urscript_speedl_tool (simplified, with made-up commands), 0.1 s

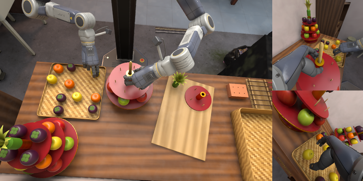R -188 718 414, -20 98 -6, 29 0 -96, 78, tips 15 0 124, 24 93 125, 6 93 125, -10 41 66, -21 39 59. L 9 593 310, -43 79 42, 70 1 71, 28, tips 15 -22 124, 23 -66 125, 6 -66 126, -10 -43 56, -22 -42 51. Base. Camera 809, 5 93 37, 100 -6 0

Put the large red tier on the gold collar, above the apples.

right: speedl(in_tool([0.023, -0.002, 0.141, 0.00, 0.00, 0.00]), a=5)
right: rq_move(63)
right: set_thumb([0.004, 0.051, 0.000])
right: set_index([0.001, -0.040, 0.000])
right: set_middle([0.003, -0.041, 0.001])
right: set_ring([0.000, 0.000, 0.000])
right: set_little([0.000, 0.000, 0.000])
left: speedl(in_tool([0.000, 0.000, 0.000, 0.00, 0.00, 0.00]), a=5)
left: rq_move(218)
left: set_thumb([-0.004, 0.051, 0.019])
left: set_index([-0.003, -0.027, 0.000])
left: set_middle([0.003, -0.019, 0.002])
left: set_ring([0.000, 0.000, 0.000])
left: set_little([0.000, 0.000, 0.000])
set_base([0.000, 0.000, 0.00])
